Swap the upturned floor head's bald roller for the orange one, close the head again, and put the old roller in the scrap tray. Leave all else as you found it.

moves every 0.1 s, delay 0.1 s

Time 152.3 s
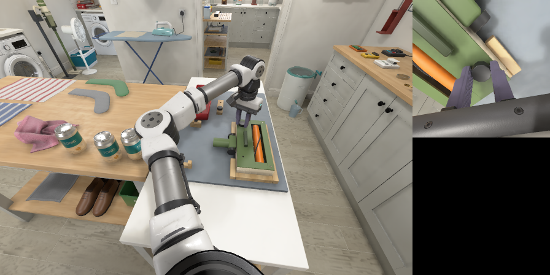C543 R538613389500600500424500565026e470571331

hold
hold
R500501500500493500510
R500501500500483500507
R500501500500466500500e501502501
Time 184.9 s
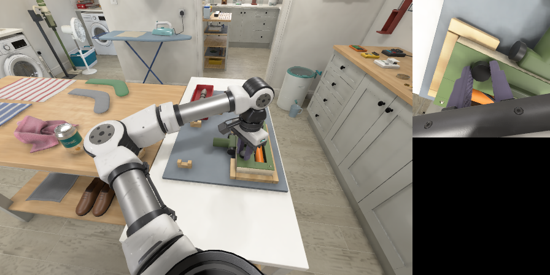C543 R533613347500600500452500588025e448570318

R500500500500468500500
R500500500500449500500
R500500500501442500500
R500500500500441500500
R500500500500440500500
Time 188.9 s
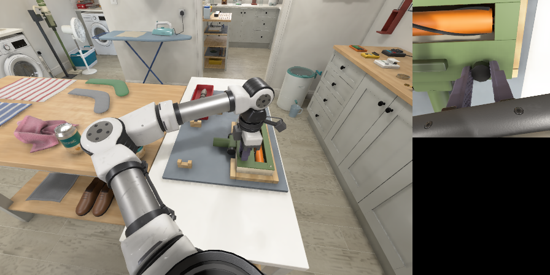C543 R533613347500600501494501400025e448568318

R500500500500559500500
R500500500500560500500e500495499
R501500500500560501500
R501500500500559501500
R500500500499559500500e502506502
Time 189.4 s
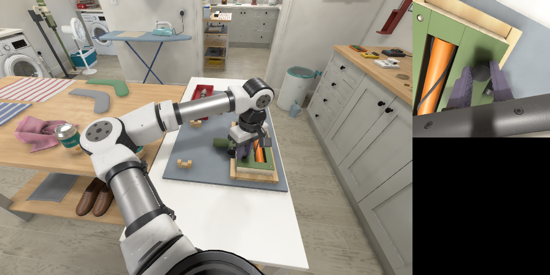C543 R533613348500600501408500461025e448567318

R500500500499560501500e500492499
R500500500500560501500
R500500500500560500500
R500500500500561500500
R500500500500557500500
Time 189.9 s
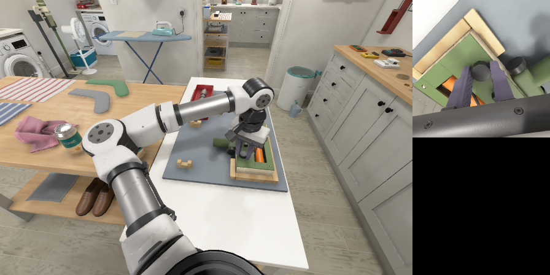C543 R533613348500600500424500565026e448569318

R500500499500536501500
R500500500500514500500
hold
R500501500500501500500
R500501500500499500510
R500501500500493500507
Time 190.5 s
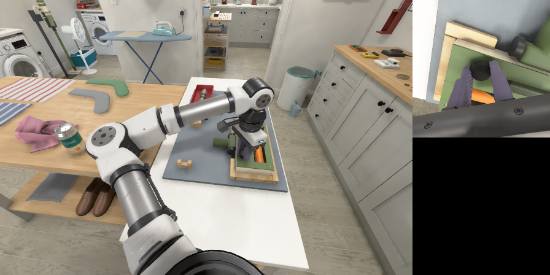C543 R533613348500600501458499591025e448572319

R500501500500483500500
R500501500500465500500
R500500500500449500500
R500499500500442500500
R500500500500441500500
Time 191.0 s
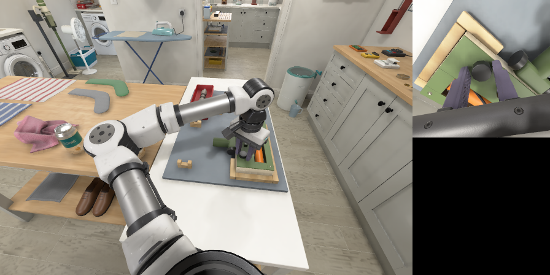C543 R533613348500600501421499561032e448569318

R500500500500441500500
R500500500500441500500
R500500500501441499500
R500500500501441499500
R500499500500441500500
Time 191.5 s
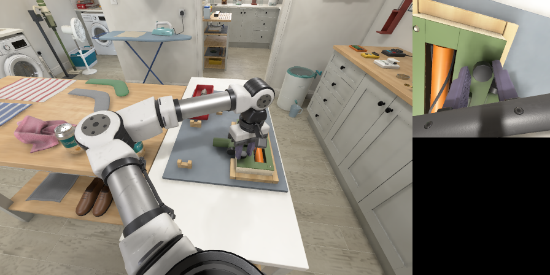C543 R533613348500600501410500456032e448562316

R500500500500446500468
R500500500500473500500
R500500500500505499500
R500500500500533500500
R500500500500550500500
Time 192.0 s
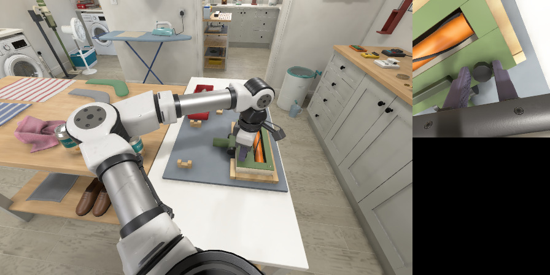C543 R533613348500600501453501412032e448557315

R500500501500557500500
R500500501500560500500
R501500501500561501500
R501500500500561500500
R501501500500560500500
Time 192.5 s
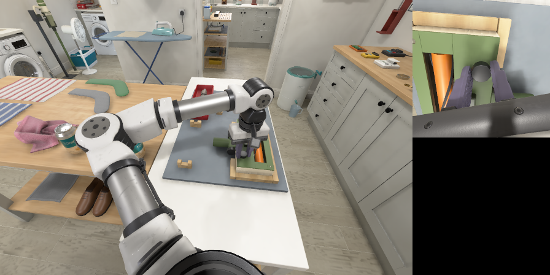C543 R533613348499600500400499494026e448564317

R501501500500560500500
R501501500500561500500
R501501500500557500500
R500501499500536500500
hold
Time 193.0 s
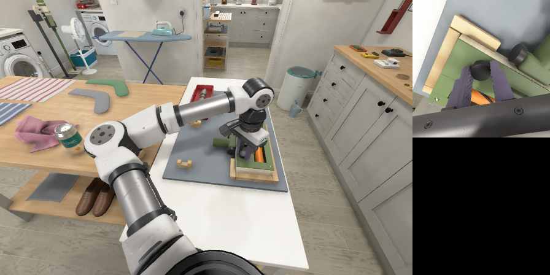C543 R533613348500600501448499586026e448571318

hold
hold
R500501500500501500511
hold
hold
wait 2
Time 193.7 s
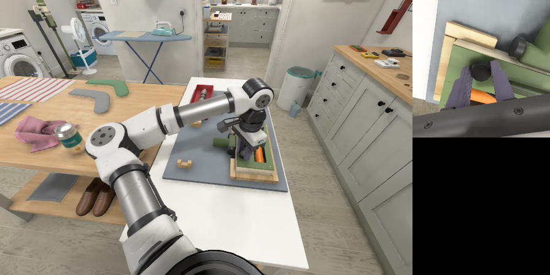C543 R533613348500600501458499591035e448572318

hold
R500494500500500500524
R500484500
R498473500502495500500
R493463501505485499500e495474491
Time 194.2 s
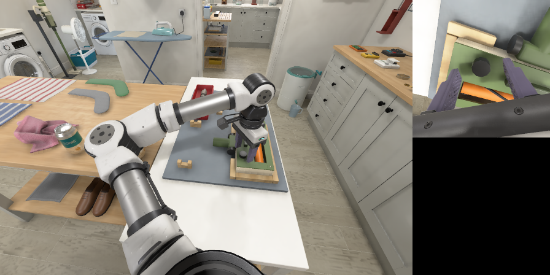C543 R533609347500600501458499591060e448570318

R483462501508474497500e483460476
R469466501511464495500e470462462
R457474501513459492500
R450483502513458490500
R447488503512458488500
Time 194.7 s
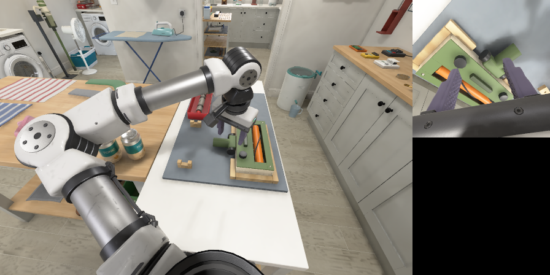C543 R517592348503598521414492550060e436555303

R446488502512459485500
R446488501512459483500
R447489501512460481500
R454490502510466482500
R465492502508474485500
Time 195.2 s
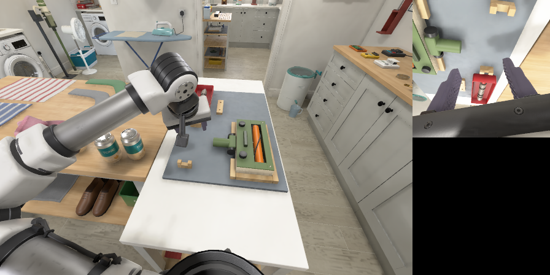C543 R488585350507588547405520477060e417561272

R479495501505484491500
R491498500502493496500
hold
hold
hold
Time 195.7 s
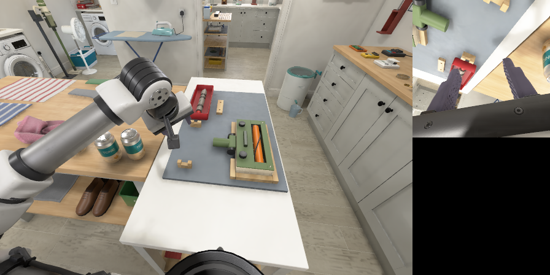C543 R480583350507584553415533460060e414567261

hold
hold
hold
hold
hold
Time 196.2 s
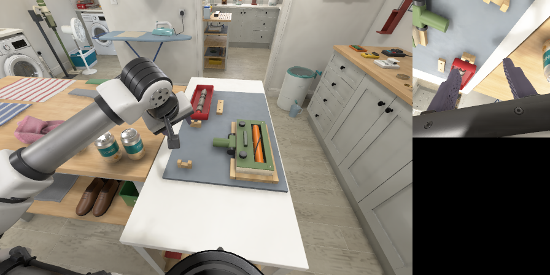C543 R480583350507584553415533460060e414567261

hold
hold
hold
hold
hold
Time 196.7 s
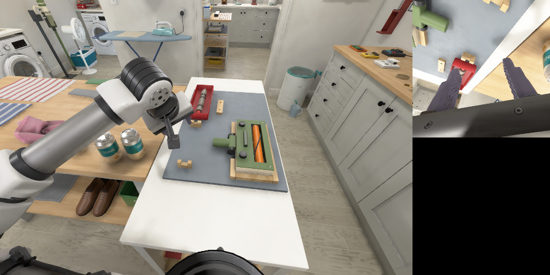C543 R480583350507584553414533460060e414567261

done
